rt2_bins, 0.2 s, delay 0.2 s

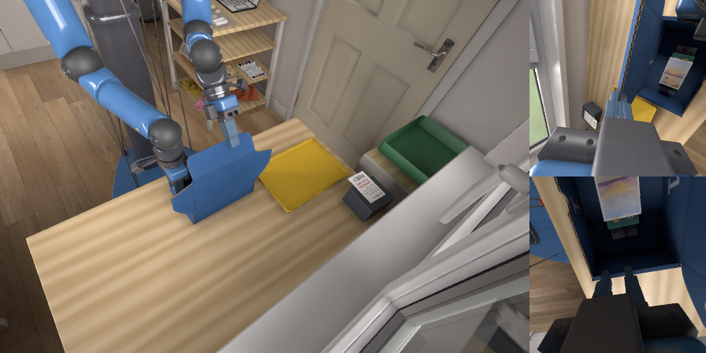R 501 -113 86, 0 0 -100, 100 -1 0, 25. L 569 41 260, 59 1 -81, -81 0 -59, 2. Base. Camera 1000 -291 834, -40 46 -79, 61 78 14

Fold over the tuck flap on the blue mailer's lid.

0 128 128 128 128 128 128 187 122 128 123 128 98 128 254 128 128 128
